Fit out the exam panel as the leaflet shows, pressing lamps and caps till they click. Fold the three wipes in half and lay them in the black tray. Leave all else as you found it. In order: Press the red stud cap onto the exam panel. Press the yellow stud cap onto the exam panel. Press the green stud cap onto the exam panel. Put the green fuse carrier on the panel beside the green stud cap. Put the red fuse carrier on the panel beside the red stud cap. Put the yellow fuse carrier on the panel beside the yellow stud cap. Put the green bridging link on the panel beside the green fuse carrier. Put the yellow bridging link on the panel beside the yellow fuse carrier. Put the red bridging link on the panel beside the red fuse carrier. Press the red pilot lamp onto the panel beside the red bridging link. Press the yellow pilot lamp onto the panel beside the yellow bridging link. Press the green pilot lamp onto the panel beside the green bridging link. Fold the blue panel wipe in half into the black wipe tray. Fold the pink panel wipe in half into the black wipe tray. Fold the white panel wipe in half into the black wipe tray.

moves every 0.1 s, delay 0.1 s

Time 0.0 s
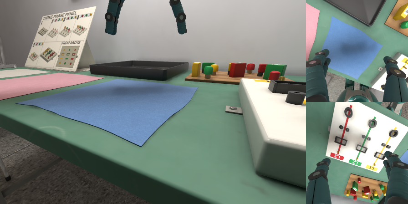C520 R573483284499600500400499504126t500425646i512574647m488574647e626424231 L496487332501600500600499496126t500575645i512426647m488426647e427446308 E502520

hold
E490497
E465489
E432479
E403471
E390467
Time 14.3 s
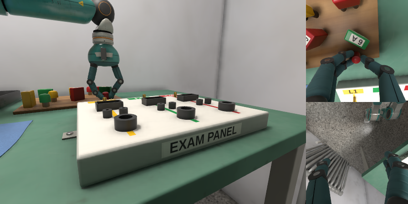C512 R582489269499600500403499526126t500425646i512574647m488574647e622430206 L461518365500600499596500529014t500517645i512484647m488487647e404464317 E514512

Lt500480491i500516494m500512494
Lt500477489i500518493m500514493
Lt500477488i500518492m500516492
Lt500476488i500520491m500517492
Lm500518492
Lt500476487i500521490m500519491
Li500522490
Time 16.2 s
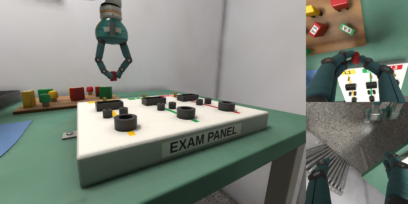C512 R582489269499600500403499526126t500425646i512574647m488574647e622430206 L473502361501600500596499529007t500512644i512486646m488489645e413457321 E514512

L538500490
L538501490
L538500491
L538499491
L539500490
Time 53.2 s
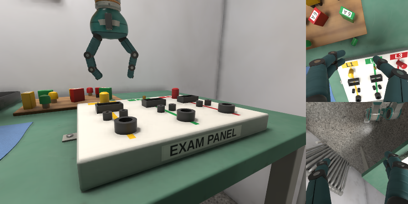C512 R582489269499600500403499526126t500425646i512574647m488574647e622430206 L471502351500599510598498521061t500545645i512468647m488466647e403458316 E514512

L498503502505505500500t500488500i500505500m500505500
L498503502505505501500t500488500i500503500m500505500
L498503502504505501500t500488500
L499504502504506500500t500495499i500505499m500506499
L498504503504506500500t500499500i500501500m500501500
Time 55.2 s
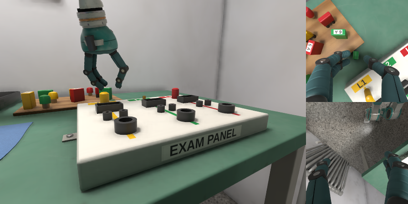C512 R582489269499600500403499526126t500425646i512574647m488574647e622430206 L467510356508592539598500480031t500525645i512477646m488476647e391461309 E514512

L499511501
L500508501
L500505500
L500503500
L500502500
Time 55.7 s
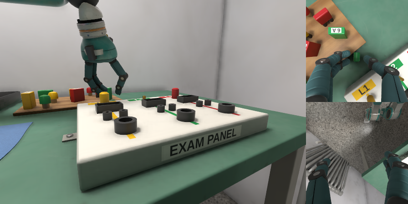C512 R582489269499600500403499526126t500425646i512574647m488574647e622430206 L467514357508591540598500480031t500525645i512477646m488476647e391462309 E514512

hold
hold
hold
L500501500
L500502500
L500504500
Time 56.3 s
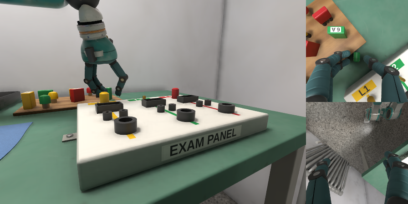C512 R582489269499600500403499526126t500425646i512574647m488574647e622430206 L467515357508591540598500480031t500525645i512477646m488476647e391463309 E514512

L500505500
L500506500
L500506500
L500506500
L500506500
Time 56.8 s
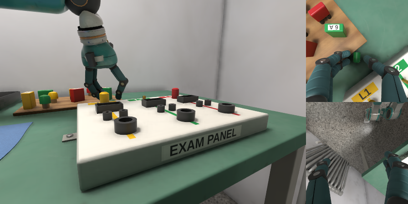C512 R582489269499600500403499526126t500425646i512574647m488574647e622430206 L467518357508591540598500480031t500525645i512477646m488476647e391464309 E514512

L500505500
L500505500
L500506500
L500506500500501500500
L500504500
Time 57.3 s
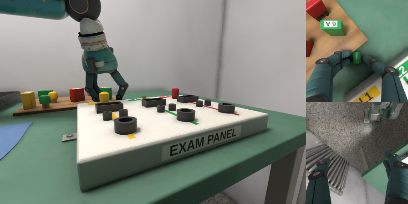C512 R582489269499600500403499526126t500425646i512574647m488574647e622430206 L467521357508591540598500479031t500525645i512477646m488476647e391465309 E514512

L500503500
L500500500
hold
hold
hold
hold
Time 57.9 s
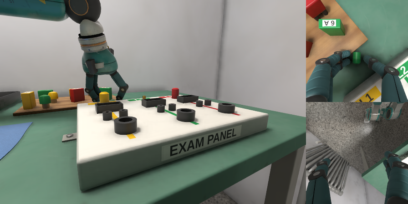C512 R582489269499600500403499526126t500425646i512574647m488574647e622430206 L467521357509591540598500479031t500525645i512477646m488476647e391465309 E514512

hold
Lt500496500i500504500m500505500
hold
Lt500496500i500504500m500505500
Lt500496500i500504500m500505500
Lt500496500i500504500m500505500
Lt500496500i500504500m500505500
Lt500496501i500504501m500506500
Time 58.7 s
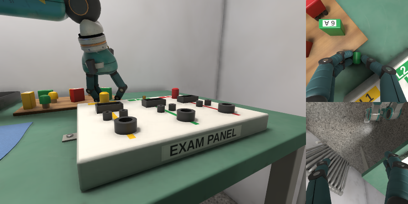C512 R582489269499600500403499526126t500425646i512574647m488574647e622430206 L467521357509591540598500479017t500518645i512483646m488483647e391465309 E514512

Lt500496500i500504500
Lt500501500i500505500m500501499
Li500506500
Lt500497499i500501500m500504499
Lt500491498i500502499m500506499
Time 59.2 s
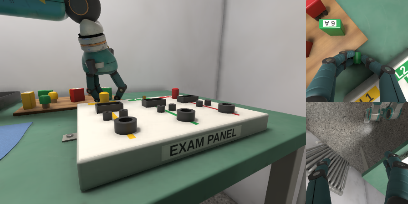C512 R582489269499600500403499526126t500425646i512574647m488574647e622430206 L467521357509591540598500479015t500518646i512488647m488484647e391465309 E514512

Lt500488496i500504498m500508498
Lt500488496i500506497m500509497
Li500507497m500510496
Lt500490496
Lm500511496
hold
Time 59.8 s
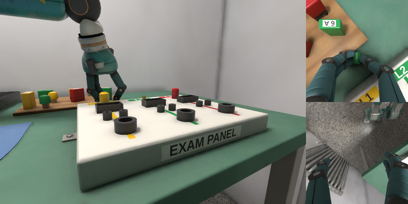C512 R582489269499600500403499526126t500425646i512574647m488574647e622430206 L467521357509591540598500479012t500515645i512488646m488485647e391465309 E514512

hold
L500499500
L500497500
L500495500
L500493500500499501500i500504499
L500492500
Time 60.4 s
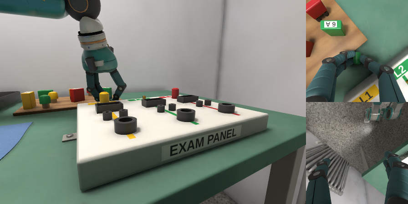C512 R582489269499600500403499526126t500425646i512574647m488574647e622430206 L467520356508591540598500479011t500515645i512489646m488485647e391465309 E514512

L500492501
L500493501
L500495500
hold
hold
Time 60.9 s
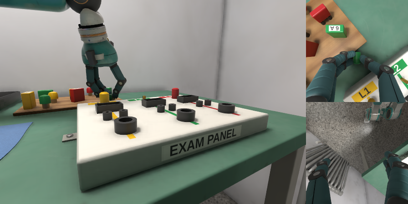C512 R582489269499600500403499526126t500425646i512574647m488574647e622430206 L467516357508591540598501480011t500515645i512489646m488485647e392464309 E514512

hold
L500500500500499500500
L501499500500498500500
L501498500498496500500
L502497501497493500500
L503495502496490499500
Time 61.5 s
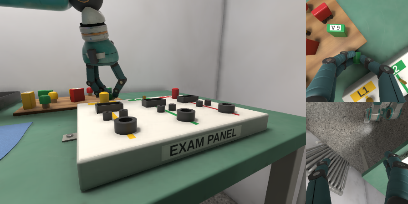C512 R582489269499600500403499526126t500425646i512574647m488574647e622430206 L467515357505592538599500486011t500515645i512489646m488485647e393464311 E514512

L503493502495487499500
L503492503493485500500
L505493503493483500500
L506494504493483499500i500503499m500512495
L507495505493483499500
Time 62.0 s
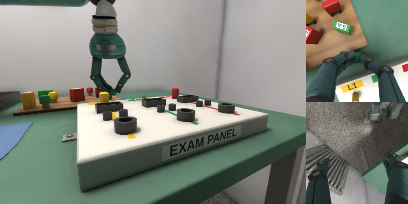C512 R582489269499600500403499526126t500425646i512574647m488574647e622430206 L469512358498596528599499511011t500515645i512489646m488485647e400464315 E514512

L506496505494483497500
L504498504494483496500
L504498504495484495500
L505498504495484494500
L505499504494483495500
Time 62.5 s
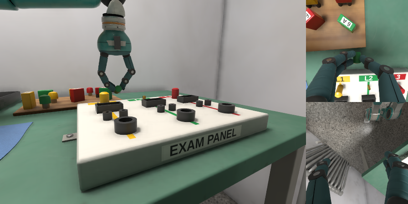C512 R582489269499600500403499526126t500425646i512574647m488574647e622430206 L472510360498599515591495542011t500515645i512489646m488485647e406464318 E514512

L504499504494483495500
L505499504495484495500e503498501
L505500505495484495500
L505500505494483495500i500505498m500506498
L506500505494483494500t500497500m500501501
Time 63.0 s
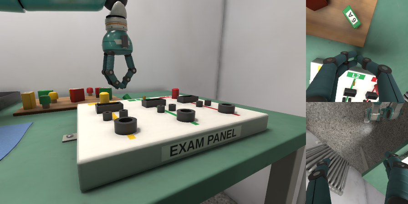C512 R582490269499600500403499526126t500425646i512574647m488574647e622430206 L475510362505600503570494572000t500506642i512492645m488495643e410465320 E514512

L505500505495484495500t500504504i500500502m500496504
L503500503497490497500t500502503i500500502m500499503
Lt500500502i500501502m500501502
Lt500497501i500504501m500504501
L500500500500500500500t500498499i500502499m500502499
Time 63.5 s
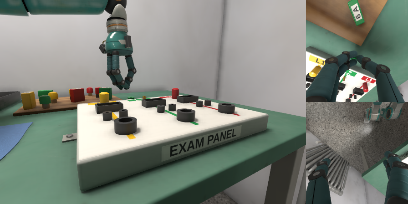C512 R582490269499600500403499526126t500425646i512574647m488574647e622430206 L477510363510599499557495582000t500507645i512494647m488494647e411466321 E514512

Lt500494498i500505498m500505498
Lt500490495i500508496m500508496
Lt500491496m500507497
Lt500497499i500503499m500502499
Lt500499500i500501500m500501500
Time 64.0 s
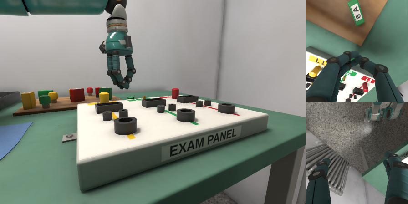C512 R582490269499600500403499526126t500425646i512574647m488574647e622430206 L477510363510599499557495582000t500505645i512496646m488496646e411466321 E514512

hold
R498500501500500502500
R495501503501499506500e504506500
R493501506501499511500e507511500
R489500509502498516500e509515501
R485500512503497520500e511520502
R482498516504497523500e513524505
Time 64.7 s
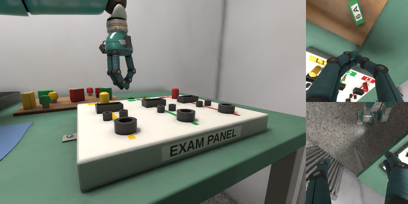C512 R578490271484599502404484524126t500425646i512574647m488574647e625434206 L477510363510599499557495582000t500505645i512496646m488496646e411466321 E514512

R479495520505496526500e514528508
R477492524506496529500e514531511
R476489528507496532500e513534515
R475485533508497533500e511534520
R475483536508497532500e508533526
